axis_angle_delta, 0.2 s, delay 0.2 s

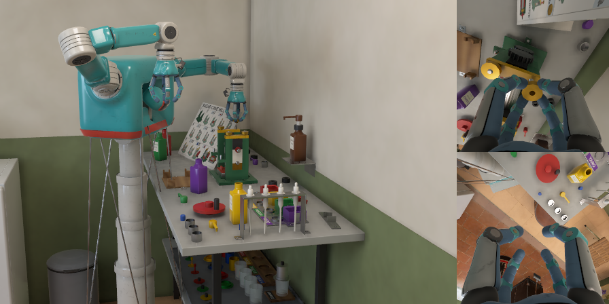R 305 -352 418, -1 0 -100, 48 -88 0, 41, tips 0 -27 124, 27 0 123, 0 27 123, -27 0 123. L 346 360 247, -1 0 -100, -9 100 0, 23, tips 0 18 122, 19 0 122, 0 -18 122, -17 0 122. Base. Camera 1047 -2141 646, -28 94 -21, 96 28 0

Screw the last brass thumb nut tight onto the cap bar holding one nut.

right position: 0.0 0.0 0.0; gripper: 4.1; thumb: 0.0 -0.1 0.0; index: -0.1 0.0 0.1; middle: 0.0 0.0 0.0; ring: -0.1 0.0 0.0
left position: 0.2 -0.5 -0.5; gripper: 0.8; thumb: 0.0 -0.9 -0.4; index: -1.4 0.0 -0.6; middle: 0.1 1.4 -0.7; ring: 1.1 0.0 -0.5
base: 0.0 0.0 0.0
